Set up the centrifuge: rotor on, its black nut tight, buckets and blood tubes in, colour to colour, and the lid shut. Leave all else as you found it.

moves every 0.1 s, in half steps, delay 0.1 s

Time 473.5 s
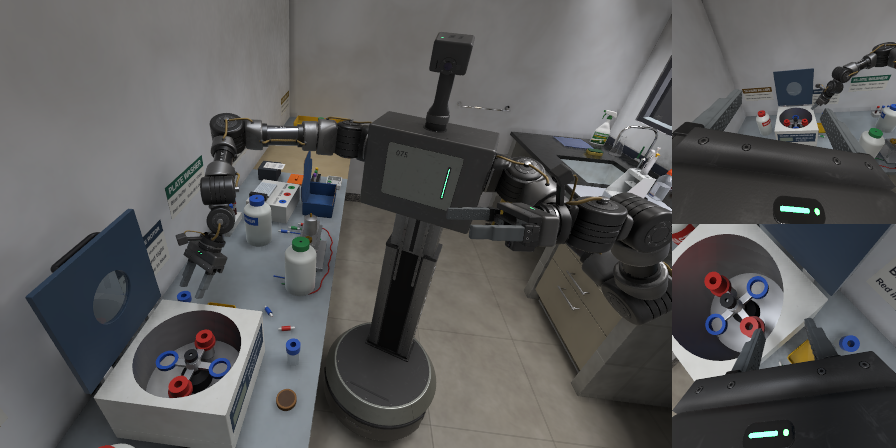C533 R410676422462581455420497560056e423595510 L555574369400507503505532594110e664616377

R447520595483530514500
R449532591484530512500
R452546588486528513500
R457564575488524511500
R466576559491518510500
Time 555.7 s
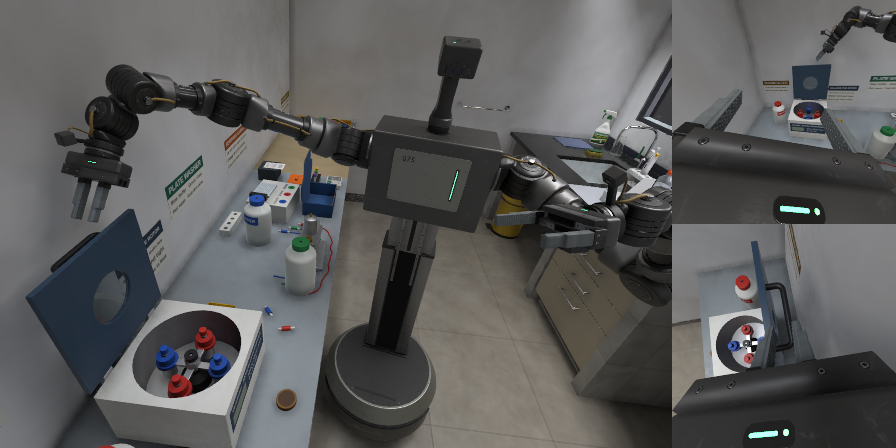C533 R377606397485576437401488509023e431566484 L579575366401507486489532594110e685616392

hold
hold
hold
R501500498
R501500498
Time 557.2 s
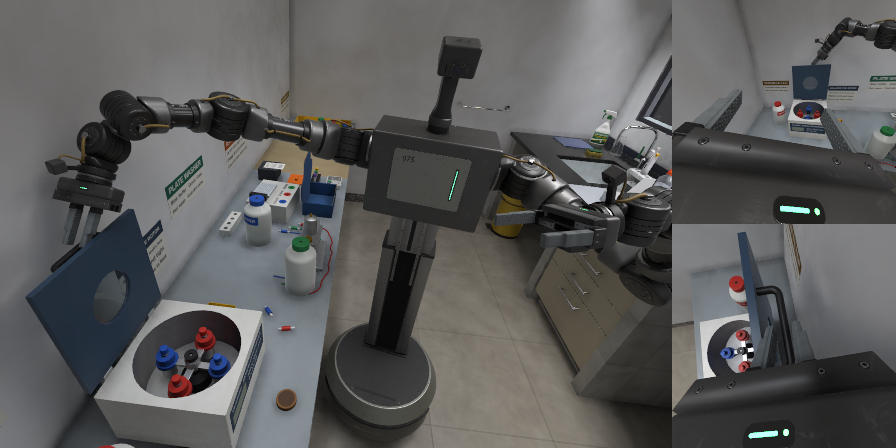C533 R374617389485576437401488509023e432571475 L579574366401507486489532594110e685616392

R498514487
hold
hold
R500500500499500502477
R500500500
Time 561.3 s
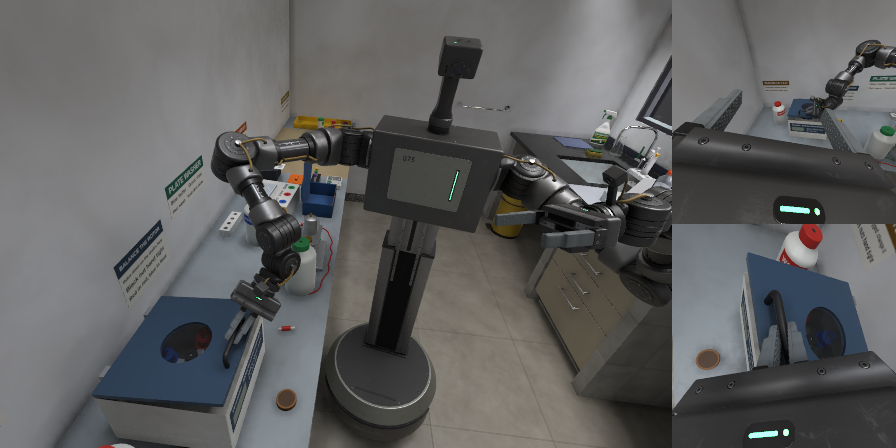C533 R450675379453564439416446508012e441592452 L579574366401507486489532594110e685616392

R507536506e496538505
R507538506e499532502
R507534506e502522501
R505530506e500514500
Re498508499
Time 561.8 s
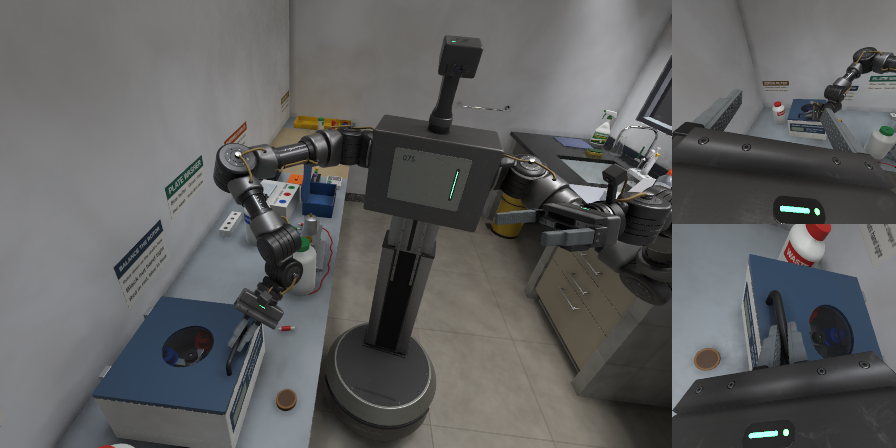C533 R451680379452563439417446509012e441597452 L579574367401507486489532594110e685616392

hold
hold
R503506505
R500496506504500495511
R500494506
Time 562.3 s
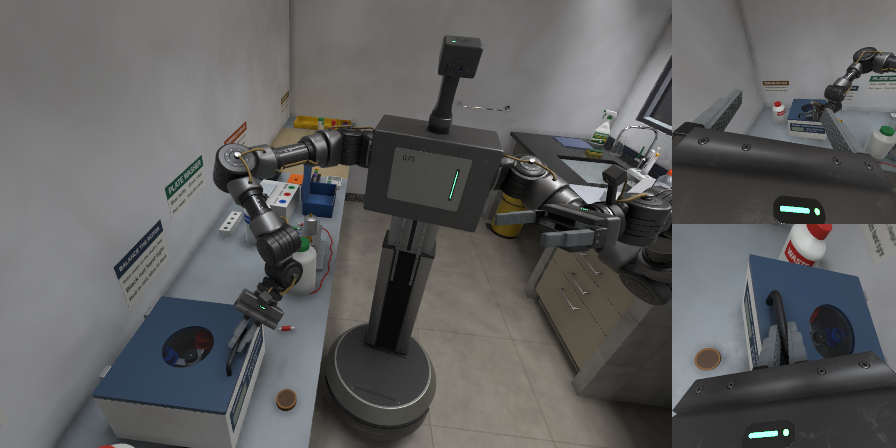C533 R451680379453564439416446509011e441597452 L579575366401507486489532594110e685616392

hold
hold
R503494503500500500540
R515472519500500500540
R529444536500500500540
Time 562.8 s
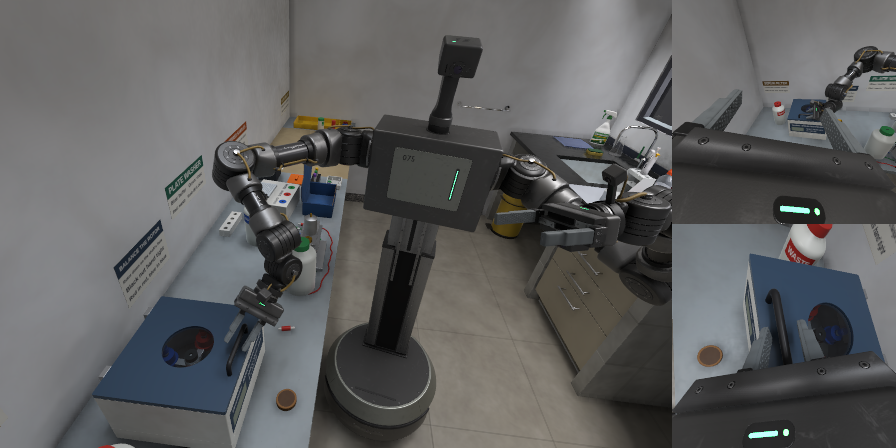C533 R452677381454565440415448508051e440595453 L579574367401507486489532594110e685616392

R526418533e509442496
R515402519e510426501
R504396507e515406504
R502404501e514412510
R500436500e510442509
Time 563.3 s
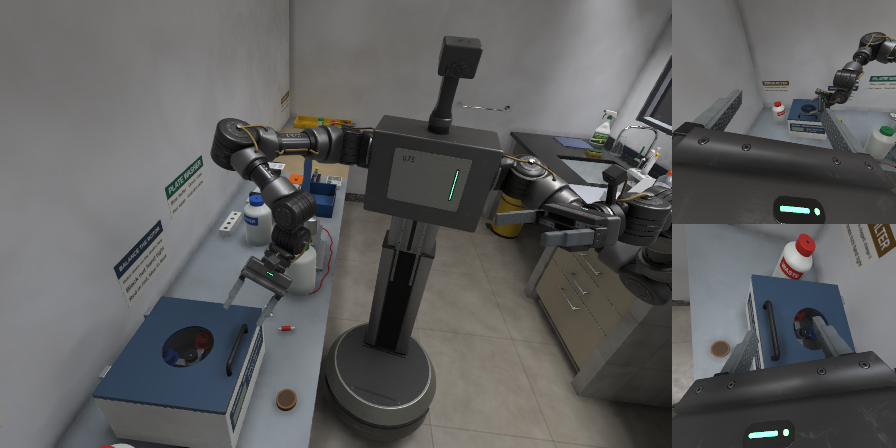C533 R456656386454565439415448508077e442582454 L579574367401507486489532594110e685616392

hold
R498498499
hold
hold
hold
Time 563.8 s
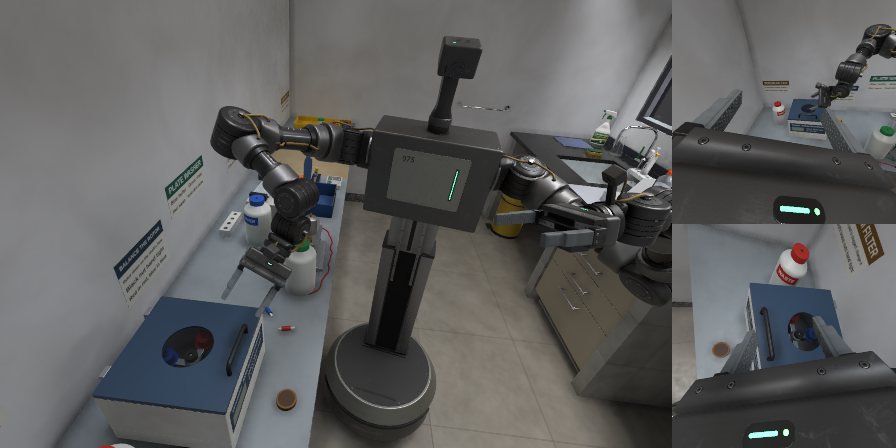C533 R456651386454565440415448508077e443574455 L579574367401507486489532594110e685616392

hold
hold
R501500498
hold
hold
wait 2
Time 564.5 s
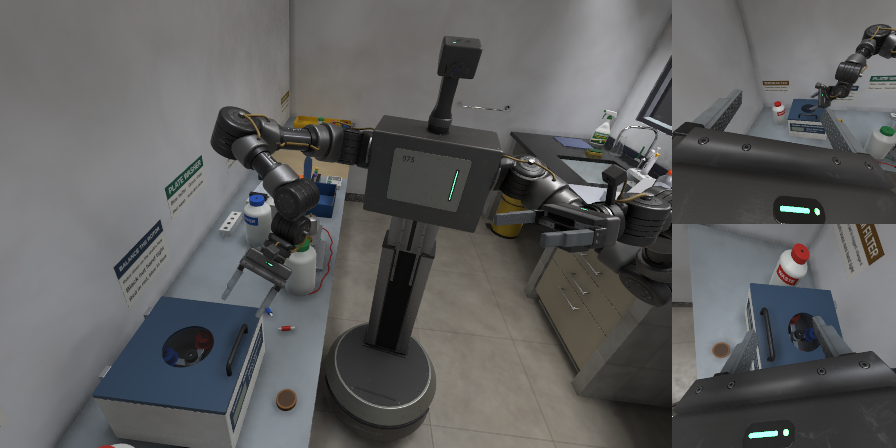C533 R456651386454565440415447508077e443574455 L579574367401507486489532594110e685616392

hold
hold
hold
hold
hold
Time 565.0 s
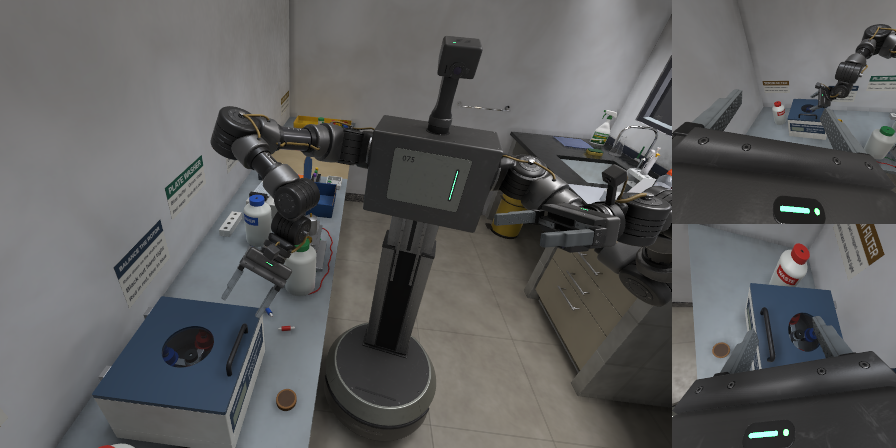C533 R456651386454565440415447508077e443574455 L579574367401507486489532594110e685616392

hold
hold
hold
hold
hold
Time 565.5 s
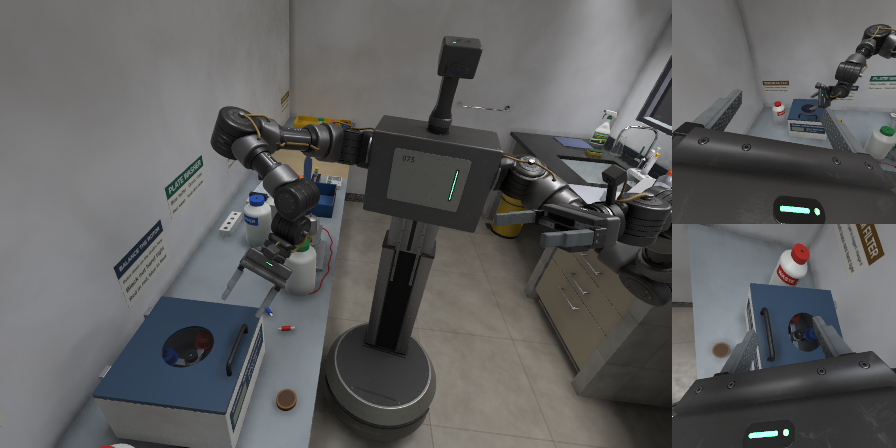C533 R456651386454565440415447508077e443574455 L579574367401507486489532594110e685616392

done
